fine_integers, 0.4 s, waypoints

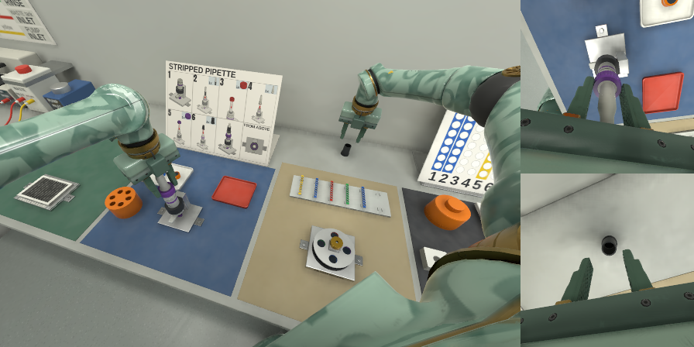R 514 -592 85, 9 -12 -99, -79 -61 0, 43. L 536 20 144, 0 0 -100, 38 -93 0, 37. Base. Head -28 48. Camera 145 -37 545, 59 -31 -74, -47 -88 0
51419,-59238,8542,27538,-13473,2038,4279,53588,1984,14420,-30832,-6026,49,3686,0,0,0,-4882,8387

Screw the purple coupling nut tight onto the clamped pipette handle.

51431,-59276,8600,27490,-13693,2025,4279,53535,1990,13765,-30815,-6022,20,2703,5,7,1,-4874,8386
